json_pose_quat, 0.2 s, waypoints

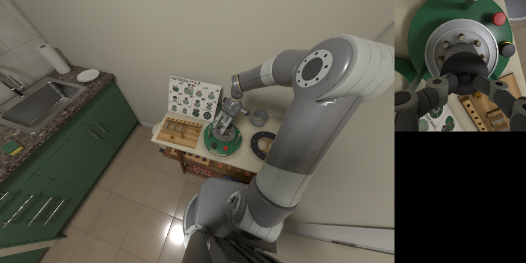R 545 101 1044, -3 2 -100, -85 53 3, 19, tips 0 -15 175, 30 96 176, 0 28 178, -30 95 176. Base. Camera 8 173 1709, 52 12 -84, 23 -97 0
{"arm": {"position": [0.545, 0.101, 1.044], "rotation": [0.009, 0.486, -0.874, -0.015], "gripper": 0.019, "thumb": [0.000, -0.015, 0.175], "index": [0.030, 0.096, 0.176], "middle": [0.000, 0.028, 0.178], "ring": [-0.030, 0.095, 0.176]}, "base": [0.000, 0.000, 0.000]}

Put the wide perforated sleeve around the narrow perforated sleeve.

{"arm": {"position": [0.547, 0.100, 1.071], "rotation": [0.008, 0.486, -0.874, -0.014], "gripper": 0.065, "thumb": [0.000, -0.044, 0.175], "index": [0.030, 0.115, 0.165], "middle": [0.000, 0.050, 0.178], "ring": [-0.030, 0.116, 0.164]}}
